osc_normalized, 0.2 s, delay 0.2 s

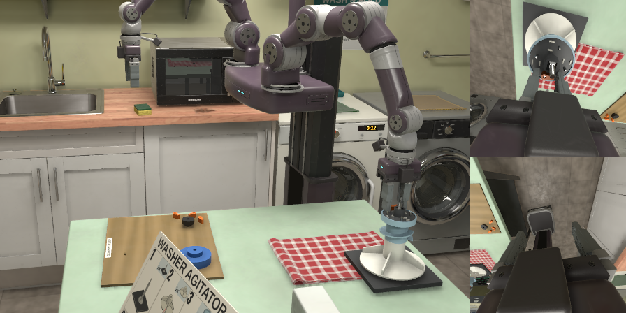R 458 -166 357, 0 -1 -100, 0 -100 1, 94. L -75 623 175, 0 1 -100, 99 -11 0, 33. Base. Camera 734 1714 761, -31 -89 -34, -95 32 2

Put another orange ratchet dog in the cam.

[0.000, 0.000, 0.000, 0.000, 0.000, 0.000, -1.00, 0.001, 0.003, 0.018, 0.000, 0.000, 0.000, 0.29, 0.000, 0.000, 0.000]
